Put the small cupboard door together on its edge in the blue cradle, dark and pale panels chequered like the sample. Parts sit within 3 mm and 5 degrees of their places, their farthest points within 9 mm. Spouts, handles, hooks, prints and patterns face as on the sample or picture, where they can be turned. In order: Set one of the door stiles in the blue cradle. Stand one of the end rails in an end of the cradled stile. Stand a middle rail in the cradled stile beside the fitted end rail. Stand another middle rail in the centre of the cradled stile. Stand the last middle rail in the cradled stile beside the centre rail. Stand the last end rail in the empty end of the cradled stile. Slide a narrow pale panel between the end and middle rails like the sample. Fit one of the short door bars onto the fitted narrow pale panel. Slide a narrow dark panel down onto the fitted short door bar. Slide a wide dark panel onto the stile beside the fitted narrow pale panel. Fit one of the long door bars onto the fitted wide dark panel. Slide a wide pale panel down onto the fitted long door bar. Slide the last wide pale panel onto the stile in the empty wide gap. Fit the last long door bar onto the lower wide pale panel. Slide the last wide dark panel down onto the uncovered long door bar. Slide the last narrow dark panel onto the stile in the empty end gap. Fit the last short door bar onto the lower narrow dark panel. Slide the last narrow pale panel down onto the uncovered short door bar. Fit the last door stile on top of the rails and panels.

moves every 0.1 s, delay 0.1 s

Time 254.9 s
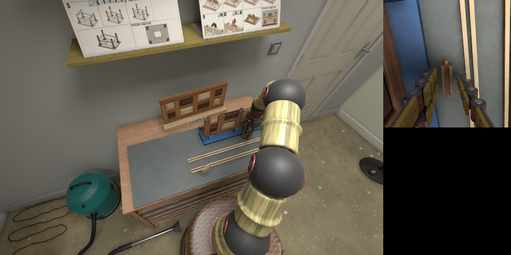C552 R591725408500600500525500403033e567581338

hold
hold
R500498499
hold
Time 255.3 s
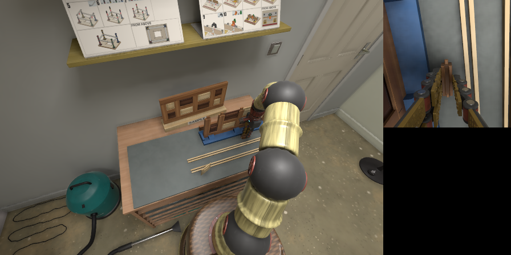C552 R591725408500600500525500403018e566582337

hold
hold
hold
R499496499
R499492499
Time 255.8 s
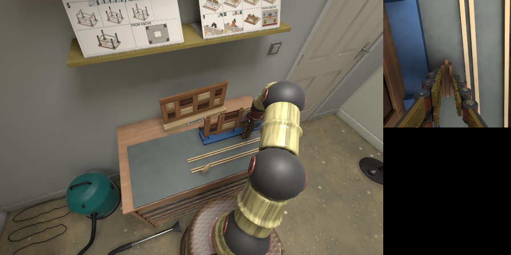C552 R592725408500600500525500403017e566582337

R499485499
R499476499501499499500
R497465498
R494454498500499499500
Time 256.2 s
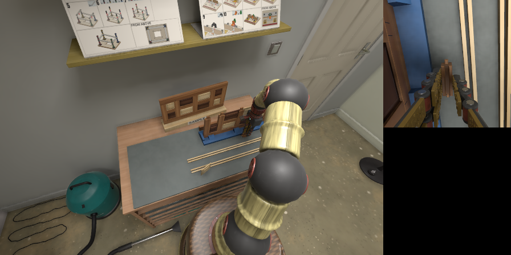C552 R591718408501600501526501403017e565578334

R491445499499499499500
R486440500499499499500
R480438500500499499500
R472439500500499499500
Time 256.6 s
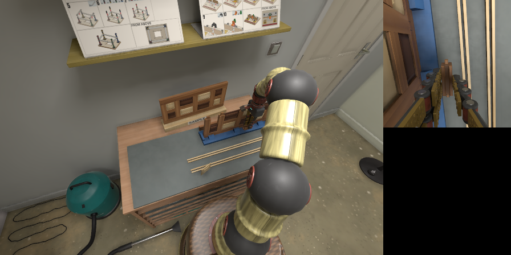C552 R587696408502600501527500404017e561566327

R465443500500498499500
R458449501500498499500
R452455502500499499500
R446461502500499499500
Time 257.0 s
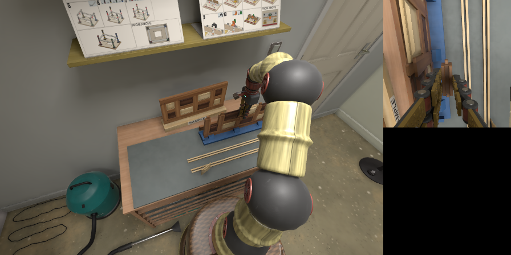C552 R570672409505600502529501404017e550553316

R442469501499499499500
R441478501500498499500
R444489502
R452497502500499500500
